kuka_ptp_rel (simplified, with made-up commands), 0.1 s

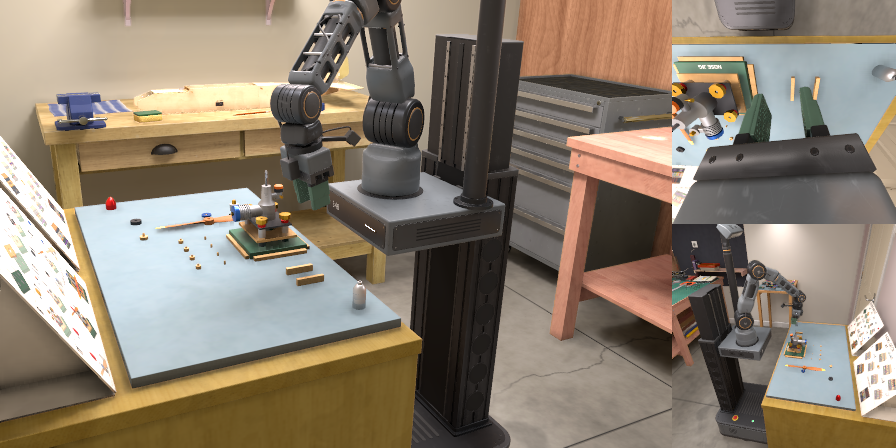R joints -31 15 117 5 59 19, 353 196 164, -21 -4 -98, -17 99 -1, 38. Torso joints 532. Base. Camera 852 1285 550, -42 -84 -34, -90 44 2

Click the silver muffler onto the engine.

PTP_REL {A1 -3.11, A2 1.54, A3 -2.04, A4 -0.72, A5 -1.15, A6 3.56}
